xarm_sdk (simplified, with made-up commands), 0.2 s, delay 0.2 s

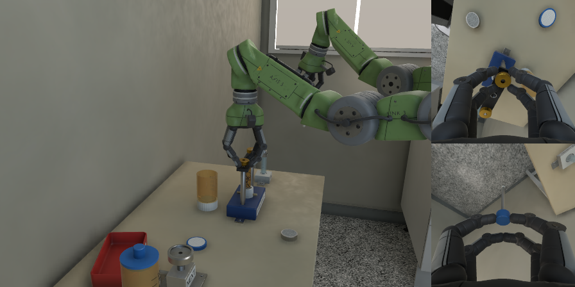R 537 -414 251, 31 -15 -94, 43 90 0, 17, tips 19 -16 131, 18 17 131, -18 5 130, -18 -6 130. L 529 68 161, 0 0 -100, 82 58 0, 17, tips 18 16 147, 18 -17 146, -18 -16 147, -18 16 147. Base. Camera 119 940 519, 47 -83 -31, -87 -49 0
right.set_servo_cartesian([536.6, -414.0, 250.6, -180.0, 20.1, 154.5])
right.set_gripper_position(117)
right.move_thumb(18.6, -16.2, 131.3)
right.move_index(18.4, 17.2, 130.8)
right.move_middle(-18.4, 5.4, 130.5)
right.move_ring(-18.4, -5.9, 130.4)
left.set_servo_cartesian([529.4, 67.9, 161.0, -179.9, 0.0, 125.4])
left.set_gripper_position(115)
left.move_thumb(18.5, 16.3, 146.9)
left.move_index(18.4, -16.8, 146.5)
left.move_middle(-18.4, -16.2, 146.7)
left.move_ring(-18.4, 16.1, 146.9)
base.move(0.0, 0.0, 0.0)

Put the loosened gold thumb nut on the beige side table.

right.set_servo_cartesian([536.5, -414.0, 250.6, -180.0, 20.1, 154.5])
right.set_gripper_position(18)
right.move_thumb(18.5, -2.3, 123.4)
right.move_index(20.4, -5.8, 114.8)
right.move_middle(-18.4, -15.4, 115.4)
right.move_ring(-18.4, 14.3, 115.4)
left.set_servo_cartesian([530.2, 67.5, 160.3, -179.8, -0.2, 72.2])
left.set_gripper_position(91)
left.move_thumb(18.5, 13.3, 146.9)
left.move_index(18.4, -13.8, 146.5)
left.move_middle(-18.4, -13.2, 146.7)
left.move_ring(-18.4, 13.1, 146.9)
base.move(0.2, 0.2, 0.0)
